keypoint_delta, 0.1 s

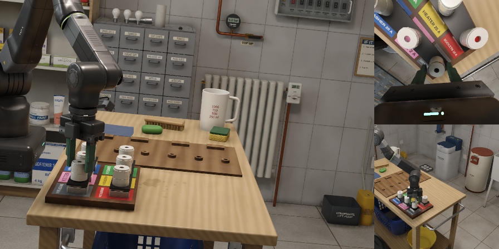R -219 508 1500, 0 100 0, 83 0 -56, 51. Base. Camera 1447, 3 24 97, 99 -10 0

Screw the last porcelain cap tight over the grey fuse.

R500500501516500485486499512
